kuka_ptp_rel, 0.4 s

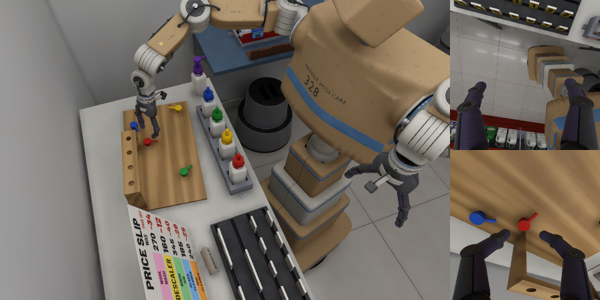R joints 100 35 -126 60 -54 18 21, 532 -400 935, 19 5 -98, -19 98 1, 48, tips 0 -33 146, 0 32 146. L joints 161 44 -115 131 -80 53 -99, 248 289 1206, 0 0 -100, 0 -100 0, 126, tips 0 75 146, 0 -74 147. Torso joints 561. Base. Camera 717 364 1876, -32 -46 -83, -82 57 0

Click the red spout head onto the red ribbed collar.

R: PTP_REL {A1 -0.91, A2 -1.08, A3 -0.70, A4 -2.21, A5 1.07, A6 1.06, A7 -1.93}
R: GRIP(47.6)
L: PTP_REL {A1 -0.08, A2 -0.02, A3 -0.02, A4 -0.04, A5 0.00, A6 -0.06, A7 -0.03}
